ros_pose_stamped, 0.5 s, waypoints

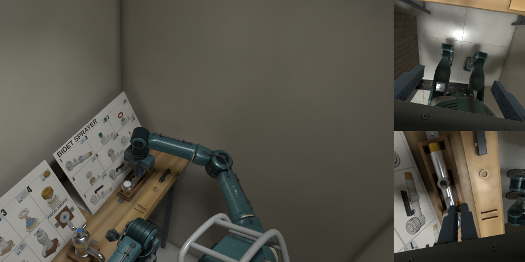R 567 -276 942, -1 0 -100, -99 -11 1, 7. L 280 67 1080, 0 0 -100, 0 -100 0, 110. Base. Camera 12 428 2116, 31 -64 -71, -82 -55 14
right_pose: {position: {x: 0.5671, y: -0.2756, z: 0.9419}, orientation: {x: 0.743, y: -0.669, z: -0.004, w: 0.001}}
right_gripper: {position: 0.0067}
left_pose: {position: {x: 0.2805, y: 0.0674, z: 1.0804}, orientation: {x: 1.000, y: 0.000, z: 0.000, w: 0.000}}
left_gripper: {position: 0.1100}
base: {forward: 0.0000, left: 0.0000, turn_left: 0.000}

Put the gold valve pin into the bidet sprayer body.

right_pose: {position: {x: 0.5947, y: -0.3087, z: 0.9291}, orientation: {x: 0.744, y: -0.669, z: -0.001, w: 0.001}}
right_gripper: {position: 0.0000}
left_pose: {position: {x: 0.2803, y: 0.0673, z: 1.0808}, orientation: {x: 1.000, y: 0.000, z: 0.000, w: 0.000}}
base: {forward: 0.0000, left: -0.0002, turn_left: 0.000}
